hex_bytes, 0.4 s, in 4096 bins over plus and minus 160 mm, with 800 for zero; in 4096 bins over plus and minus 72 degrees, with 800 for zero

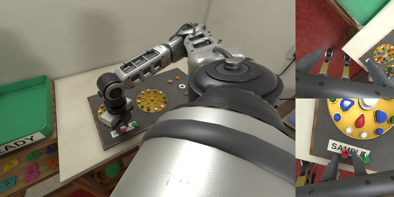R -100 428 265, 0 100 0, 51 0 86, 32. L -359 162 141, 0 100 0, 50 0 87, 110. Base. Head -60 45. Camera 1251, 0 71 71, 100 0 0

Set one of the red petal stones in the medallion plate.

7FD7FE85C7FF800856B5D800800800800800800000800800800800800
